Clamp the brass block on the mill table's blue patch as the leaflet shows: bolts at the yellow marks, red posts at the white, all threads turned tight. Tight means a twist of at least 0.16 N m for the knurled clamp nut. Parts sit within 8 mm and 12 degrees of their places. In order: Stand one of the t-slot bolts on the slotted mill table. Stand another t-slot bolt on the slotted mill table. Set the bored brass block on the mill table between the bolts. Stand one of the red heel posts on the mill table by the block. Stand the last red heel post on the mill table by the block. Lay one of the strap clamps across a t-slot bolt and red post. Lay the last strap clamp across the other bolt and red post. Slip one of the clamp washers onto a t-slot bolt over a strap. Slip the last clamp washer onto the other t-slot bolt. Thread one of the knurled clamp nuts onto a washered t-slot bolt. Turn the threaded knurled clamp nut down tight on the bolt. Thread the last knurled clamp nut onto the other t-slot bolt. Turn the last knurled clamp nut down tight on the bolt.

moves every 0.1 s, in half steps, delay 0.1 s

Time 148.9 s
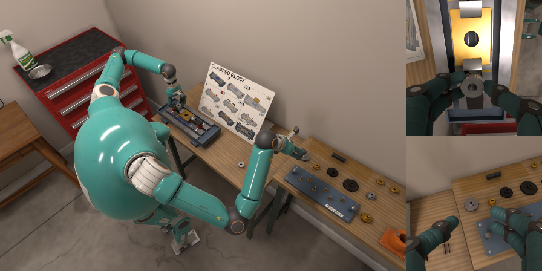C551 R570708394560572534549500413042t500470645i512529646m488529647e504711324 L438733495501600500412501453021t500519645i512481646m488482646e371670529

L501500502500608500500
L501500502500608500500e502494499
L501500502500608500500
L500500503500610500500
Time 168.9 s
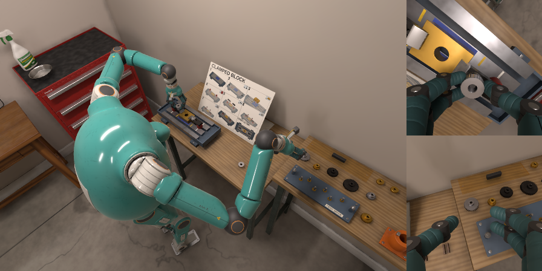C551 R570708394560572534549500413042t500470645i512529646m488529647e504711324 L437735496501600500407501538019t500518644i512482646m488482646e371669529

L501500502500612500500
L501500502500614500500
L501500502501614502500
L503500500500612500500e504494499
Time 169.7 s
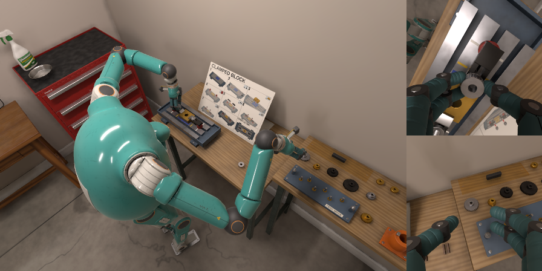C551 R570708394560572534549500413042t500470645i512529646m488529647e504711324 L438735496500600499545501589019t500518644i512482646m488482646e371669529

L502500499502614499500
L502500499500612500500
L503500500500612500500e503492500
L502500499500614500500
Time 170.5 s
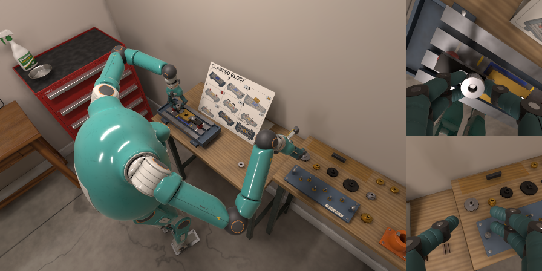C551 R570708394560572534549500413042t500470645i512529646m488529647e504711324 L438735496501600499594499467021t500520645i512481646m488482646e372668529

L500500500500434500500t500502500i500497500m500497500
L498500501500400500500t500502499i500497500m500497500
L500500503500390500500
L500500503500390500500e500496500
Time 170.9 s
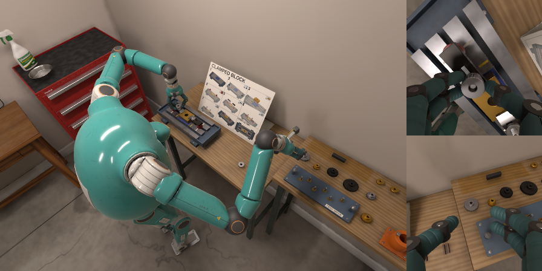C551 R570708394560572534549500413042t500470645i512529646m488529647e504711324 L438735496501600500596499528028t500523645i512478646m488478647e371669529

L498500501500390500500
L498500501500388500500t500499500
L498500501500388500500
L498500501500388500500
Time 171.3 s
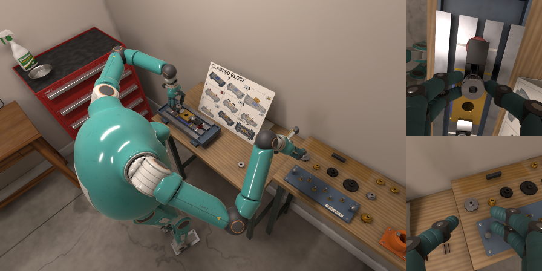C551 R570708394560572534549500413042t500470645i512529646m488529647e504711324 L438735496501600500545500589028t500522644i512478646m488478647e371669529

L499500498500390500500
L499500498500388500500e500496500
L500500500500390500500
L498500501500390500500
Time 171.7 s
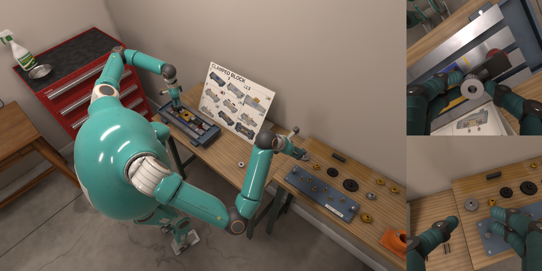C551 R570708394560572534549500413042t500470645i512529646m488529647e504711324 L438735496500600500466500594027t500522644i512478646m488478647e371669529

L497500500500388500500
L499500498500388500500
L499500498500390500500
L499500498500388500500
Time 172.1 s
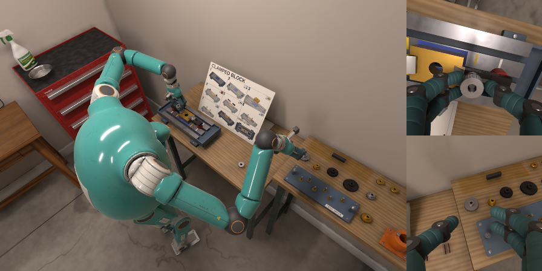C551 R570708394560572534549500413042t500470645i512529646m488529647e504711324 L437735496500600500408500539027t500522644i512477646m488478647e371670529

L499500498500390500500e500496500
L502500499500390500500
L502500499500388500500
L502500499500388500500
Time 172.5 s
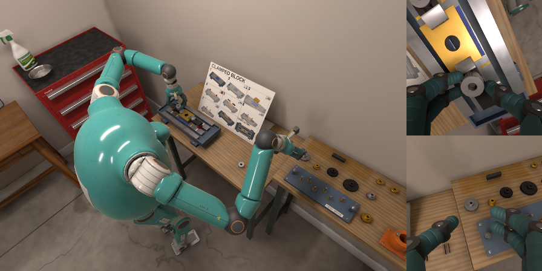C551 R570708394560572534549500413042t500470645i512529646m488529647e504711324 L438735495500600500409500459027t500522644i512477646m488478647e371670529

L500500500500388500500t500501500m500499500
L500500500500390500500
L502500499500390500500e500498500
L502500499502390499500
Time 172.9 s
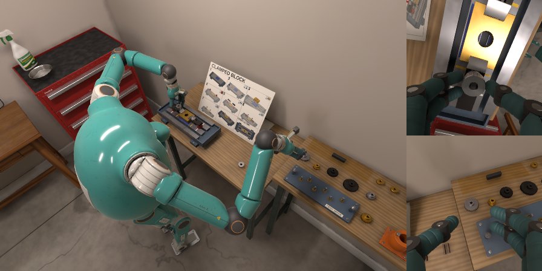C551 R570708394560572534549500413042t500470645i512529646m488529647e504711324 L438735495500600499467499406029t500523645i512477646m488477647e371671529

L502500499502388499500
L502502499500390500500
L503500500500388500500
L501500502500414500500t500497501i500504500m500506500
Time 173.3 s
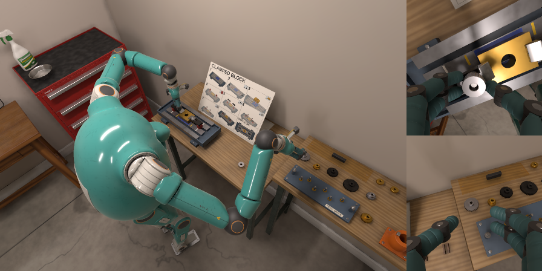C551 R570708394560572534549500413042t500470645i512529646m488529647e504711324 L438735495500600500547500412029t500523645i512477646m488477647e371672529

L500500500500456500500
L500500500500488500500t500497501i500504500m500506500
L500500500500498500500t500501500i500501500m500501500
Lt500487495i500509497m500510496
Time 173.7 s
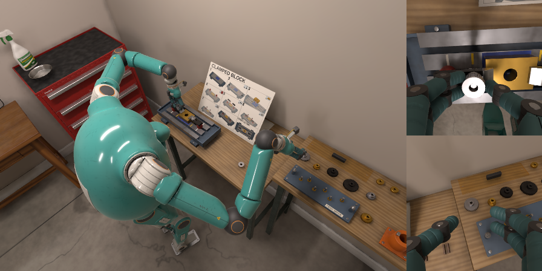C551 R570708394560572534549500413042t500470645i512529646m488529647e504711324 L438735495500600500563500423024t500522646i512480647m488481647e371672529

Lt500474488i500518493m500519492
Lt500466482i500525489m500526488
Li500525489
Li500526488m500526488
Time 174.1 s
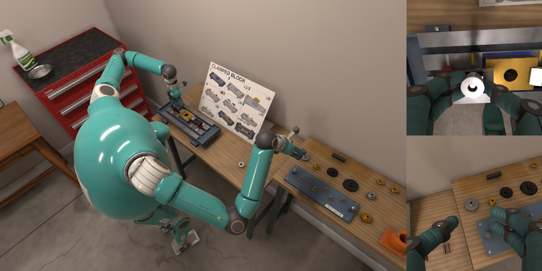C551 R570708394560572534549500413042t500470645i512529646m488529647e504711324 L438735495500600500563500423019t500518644i512481646m488482646e371672529

L500498500500506500500
L500500500500542500500e500492500
L499500498500584500500
L499500498500606500500
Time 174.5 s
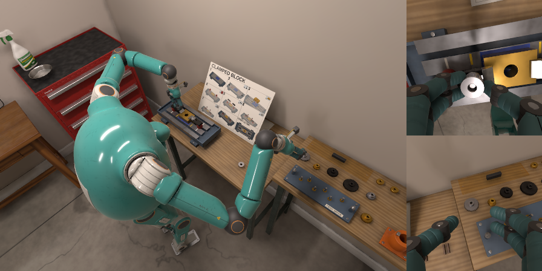C551 R570708394560572534549500413042t500470645i512529646m488529647e504711324 L438735495500600500537500407019t500518644i512481646m488483646e371671529

L499500498500612500500
L498500501500612500500
L498500501500610500500
L498500501500610500500
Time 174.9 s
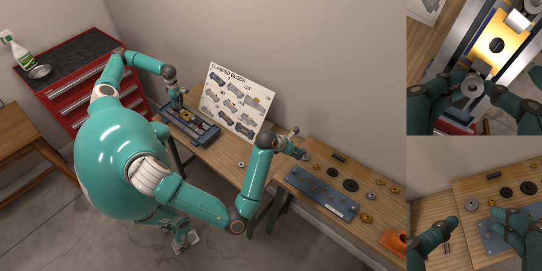C551 R570708394560572534549500413042t500470645i512529646m488529647e504711324 L438735495501600500457500410019t500518644i512481646m488483646e371671529

L498502501498612501500e500492500
L498502501498612501500
L498502501500612500500
L498502501500612500500
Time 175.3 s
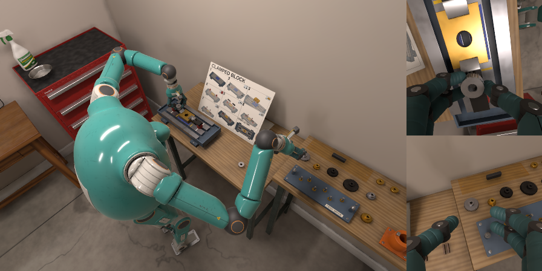C551 R570708394560572534549500413042t500470645i512529646m488529647e504711324 L438735496501600500404501470019t500518644i512481646m488483646e371670529

L498502501501610502500
L498502501501610502500
L498502501500612500500
L500502503498614501500
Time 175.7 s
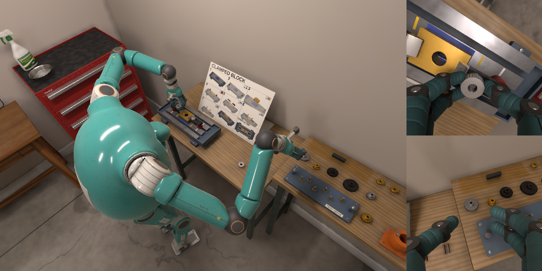C551 R570708394560572534549500413042t500470645i512529646m488529647e504711324 L438735496501600500413501549019t500518644i512481646m488483646e370670529

L500502503501608502500e506494501
L498502501501570502500
L498502501501528502500
Li500528487m500524489
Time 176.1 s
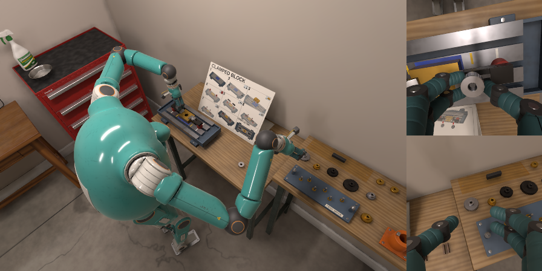C551 R570708394560572534549500413042t500470645i512529646m488529647e505711324 L438735496501600499449501586018t500518644i512480646m488486645e371669529

Li500529487m500521491
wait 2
Lt500479491i500520493m500514495
Lt500495498i500505499m500503499
Lt500501500i500499500m500499500
Lt500502500i500498500m500498500
Lt500503500i500497500m500497500
Lt500505500i500496500m500493500
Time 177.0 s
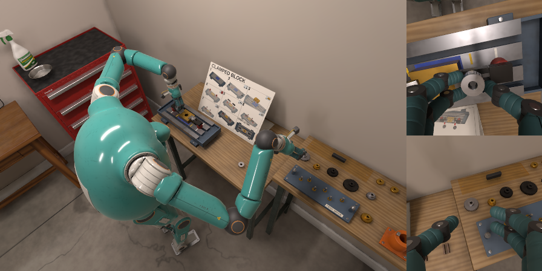C551 R570708394560572534549500413042t500470645i512529646m488529647e504712324 L438735496500600500449501586024t500521645i512477646m488483646e371669529

Lt500505500i500495500m500491500
Li500498500m500491501
Lt500502501m500496501
Li500501500
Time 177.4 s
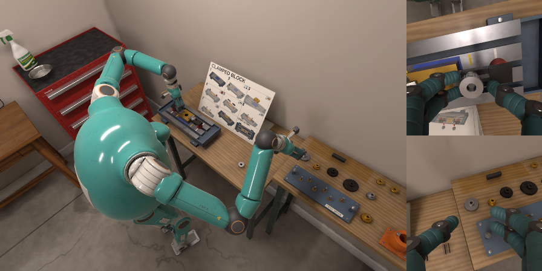C551 R570708394560572534549500413042t500470645i512529646m488529647e504711324 L437736496500600500449500586035t500526645i512473647m488474646e371669529

hold
Lt500501500
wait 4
L499498498
L498496497
L498496497
L498496497
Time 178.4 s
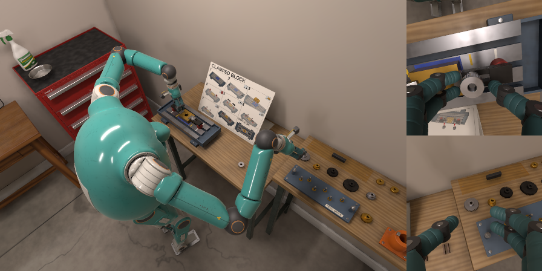C551 R570708394560572534549500413042t500470645i512529646m488529647e504711324 L437735496500600500449500586037t500527645i512474647m488474647e371669529

hold
hold
Lt500496500i500504500m500504500
Lt500495500i500505500m500505500
Lt500495500i500505500m500505500
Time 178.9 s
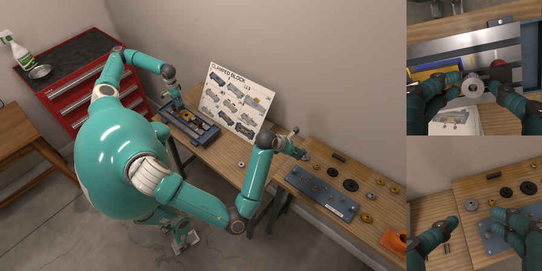C551 R570708394560572534549500413042t500470645i512529646m488529647e504711324 L437734495500600500449500586033t500525645i512476647m488476647e371669529

Lt500495500i500505500m500505500
Lt500495500i500505500m500505500
Lt500498500i500505500m500501500
Li500501500m500501500
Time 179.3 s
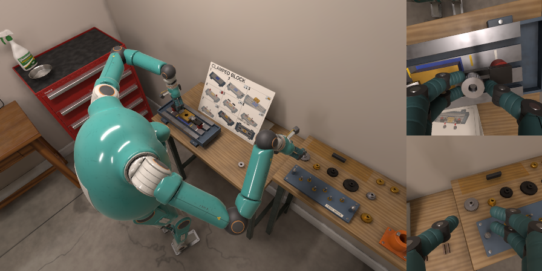C551 R570708394560572534549500413042t500470645i512529646m488529647e504711324 L437734495500600500449500586024t500521646i512481647m488480647e371669529

Lt500486494i500509496m500511496
Lt500474488i500518492m500520492
Lm500520492
Li500518493
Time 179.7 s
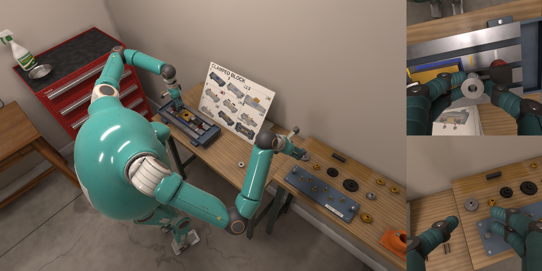C551 R570708394560572534549500413042t500470645i512529646m488529647e504711324 L437735495500600500449500586020t500518645i512482646m488481646e371669529

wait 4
L501500502
L502500503
L502502503
L502502503
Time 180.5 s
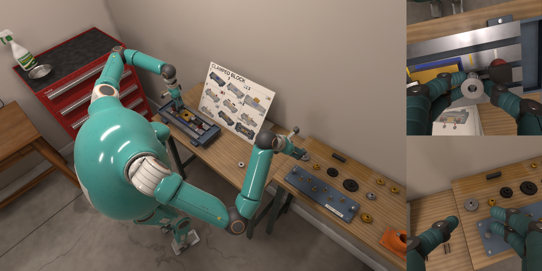C551 R570708394560572534549500413042t500470645i512529646m488529647e504711324 L437735496500600500449500586020t500518645i512482646m488481646e371669529

hold
Lt500476489i500519493m500521492
Lt500473486i500521491m500524490
Lt500470484i500524490m500526489
L501502502500506500500t500469483i500525489m500527488
L501502502500540500500
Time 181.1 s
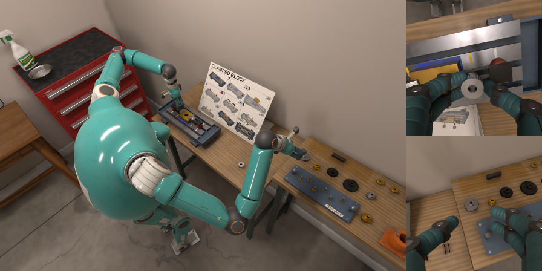C551 R570708394560572534549500413042t500470645i512529646m488529647e504711324 L438735496500600500450500586019t500518645i512483646m488481646e371669529

L501502502500568500500
L501502502500554500500
Li500527488m500524489
hold
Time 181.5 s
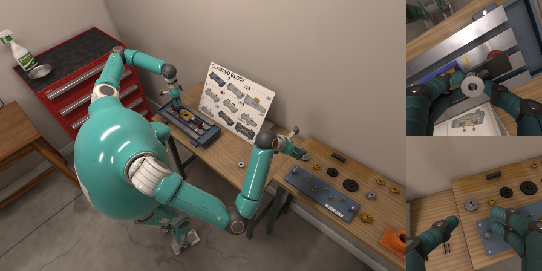C551 R570708394560572534549500413042t500470645i512529646m488529647e504711324 L438735496500600499481501598019t500518645i512481646m488484646e371669529

hold
Lt500483493i500515495m500512496
Lt500501500i500501500m500501500
Lt500501500i500499500m500499500
Lt500502500i500498500m500497500
